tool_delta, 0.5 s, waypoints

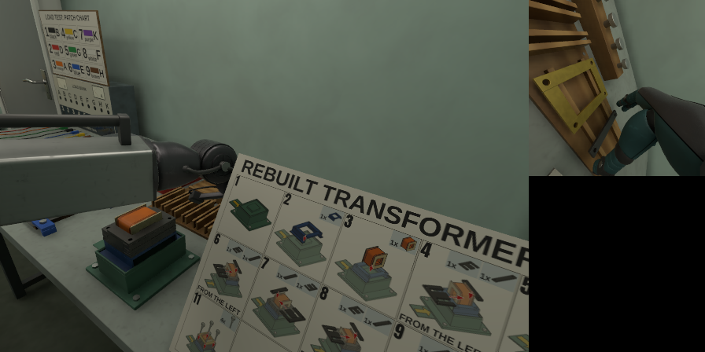R 54 357 465, 44 85 -28, 46 5 89, 93, tips 15 -9 122, 24 103 119, 6 104 123, -8 30 74, -18 31 65. Base. Camera 402, 3 42 91, 100 -8 0

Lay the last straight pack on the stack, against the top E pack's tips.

R499499500500498500499t500500500i499503499m500500500r499501503l500501505 B500500500
